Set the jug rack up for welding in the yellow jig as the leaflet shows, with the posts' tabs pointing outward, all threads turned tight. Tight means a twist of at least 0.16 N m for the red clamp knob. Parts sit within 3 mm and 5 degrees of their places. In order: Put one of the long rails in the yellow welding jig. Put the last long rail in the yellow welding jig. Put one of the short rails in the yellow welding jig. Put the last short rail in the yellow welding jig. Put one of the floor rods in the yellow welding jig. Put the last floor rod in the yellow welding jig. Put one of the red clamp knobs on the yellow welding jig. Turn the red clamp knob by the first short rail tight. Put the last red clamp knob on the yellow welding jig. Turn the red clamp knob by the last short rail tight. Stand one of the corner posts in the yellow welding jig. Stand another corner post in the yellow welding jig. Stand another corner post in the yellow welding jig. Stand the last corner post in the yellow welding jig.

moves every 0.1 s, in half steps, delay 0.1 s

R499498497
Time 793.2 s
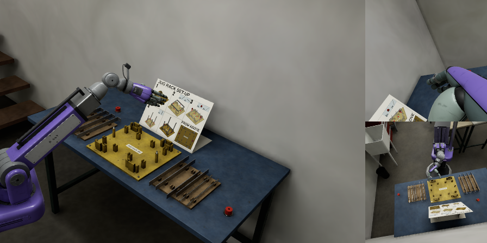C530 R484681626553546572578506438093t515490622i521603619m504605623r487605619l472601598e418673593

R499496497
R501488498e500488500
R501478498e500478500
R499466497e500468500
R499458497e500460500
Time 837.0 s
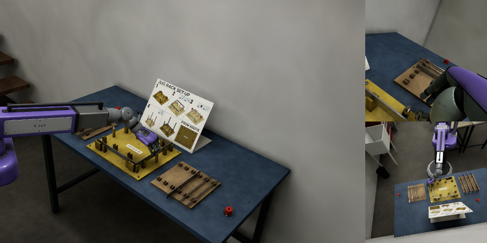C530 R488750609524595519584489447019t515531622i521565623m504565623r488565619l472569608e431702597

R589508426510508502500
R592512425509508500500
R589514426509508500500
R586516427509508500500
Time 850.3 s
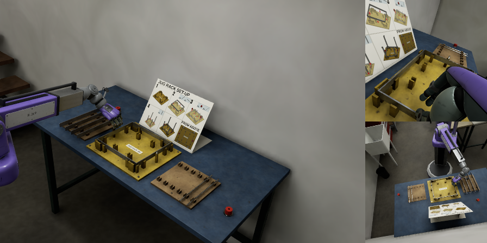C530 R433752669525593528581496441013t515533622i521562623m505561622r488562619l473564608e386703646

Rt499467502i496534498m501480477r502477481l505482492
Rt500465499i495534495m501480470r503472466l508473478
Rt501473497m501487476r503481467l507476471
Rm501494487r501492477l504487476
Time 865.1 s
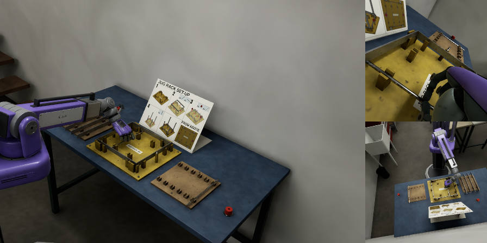C530 R448769650508599509579499439000t519539604i523553603m507533570r492529564l483531557e408713638

Ri498501500r499500500l501500500
Rt500498500i500502500r500499500l501500500
Rt500496500i499503501
Rt500493502i499509502m500501503r500500503l500500502
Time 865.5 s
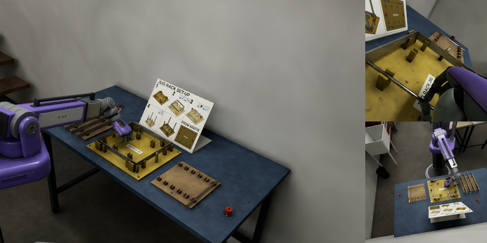C530 R448769650508599509579499439000t518538604i520554603m507533571r492529565l482530557e408712638

Rt500492502i498510502m500500506r500500505l500501508
Rt500495501m500500509r500502509l500501506
Rt500499499m499502509l500501509
R501484498t500500499i500502500l500501506
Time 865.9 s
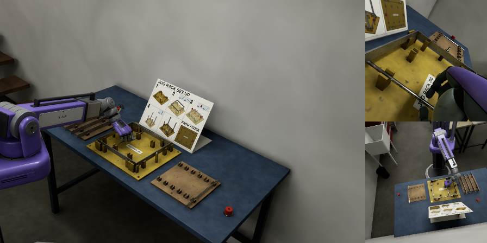C530 R448769650508599509579499439004t518529605i518564605m507533577r492529570l482531562e408713638

R501458498m499503505r499502505l500501506
R506442492i500501500m500501503r499501503l500501502
R520440481m500501503r499501503l500501502
R540452461m500501502r500500501l500501502
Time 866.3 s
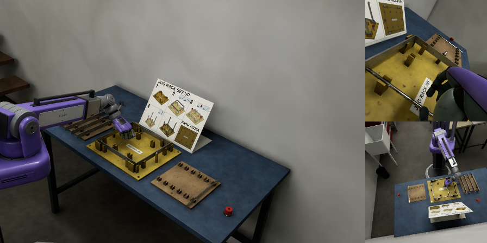C530 R448762649508599509579499439006t518530604i518566605m506536584r491531577l482532569e409707637

R564460442m500501502
R578470426
R585474420500502500500
R585478420m500500501
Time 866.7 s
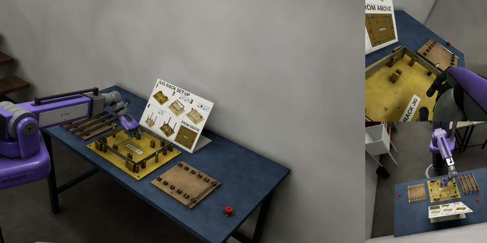C530 R460754639507599509579500439007t518529604i518566605m506536586r491531578l481533570e418700628

R587480421497502501500
R589482422
R590486420
R588490419
